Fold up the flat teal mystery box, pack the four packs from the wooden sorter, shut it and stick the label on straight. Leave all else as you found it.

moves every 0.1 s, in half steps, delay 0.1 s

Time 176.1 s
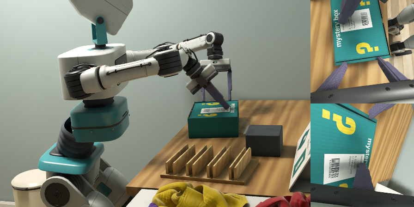C513 R562620706561578490577438487000e505561640 L556621746494594465402500519099e507576820

R500500500
R500488500
R500486500
hold
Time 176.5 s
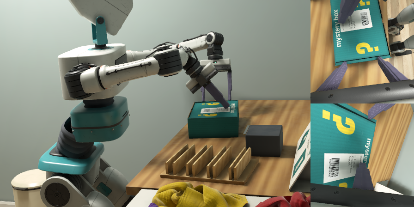C513 R561618706561579490578438487000e505560640 L556621746494593465402500519099e507576820

hold
hold
R488466495500500500540 L500498503
R472434483500500500540e488458481 L497474506
R459442459500500500540 L488450513
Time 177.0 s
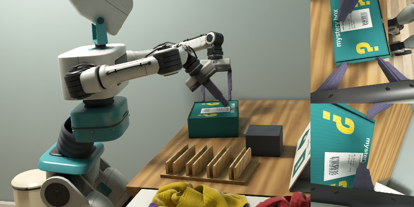C513 R560615706561579490578438487000e504558639 L556621747493594466402500519100e507576819

R452464437500500500540 L477442528
R450476427499500501532 L468448544
R450478424 L460454556
R450478424 L456456560
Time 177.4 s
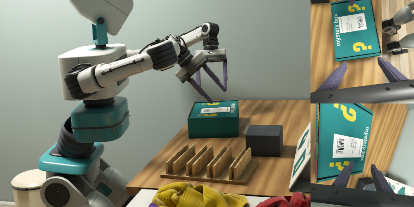C513 R550605694561578490577438487059e500552626 L551610753494594466402500519099e503573823

R450480424 L459460554
R450480424e454488428 L475476534
R450478424 L492494512
R450478424
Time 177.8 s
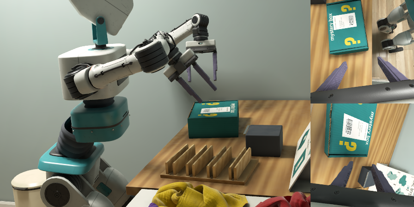C513 R539599677561578490577438487059e491550609 L543602764494594466402501519099e495571831

R453482430 L500502500
R471490457
R491498486
hold
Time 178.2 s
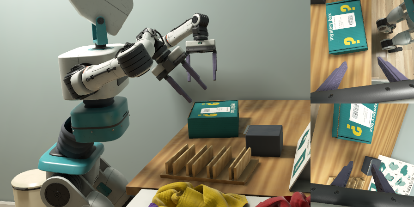C513 R530595663561579490577438487059e479550596 L543602764494594466402500519099e495571830

hold
hold
hold
R499500499
R499498499
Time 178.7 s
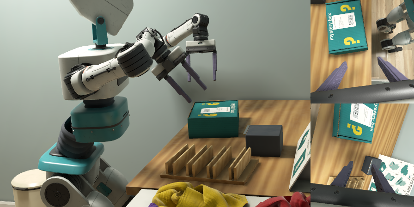C513 R530595663561579489578439487059e480550596 L543602764494594466402500519099e495571830

hold
hold
hold
hold
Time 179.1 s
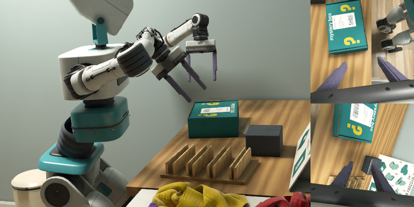C513 R529595663561579489578438487059e479550596 L543602764494594466402500519099e495571830

hold
hold
hold
hold
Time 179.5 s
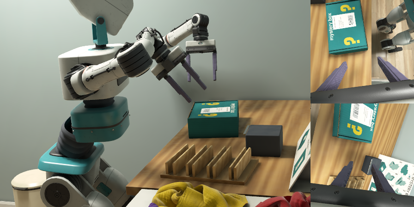C513 R529595663561579489578438487059e479550596 L543602764494594466402500519099e495571830

hold
hold
hold
hold
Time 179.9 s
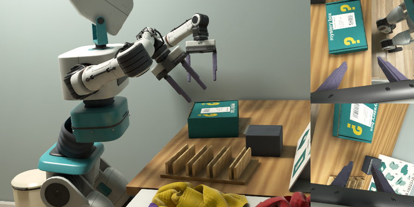C513 R529595663561579489578438487059e479550596 L543602764494594466402500519099e495571830

done
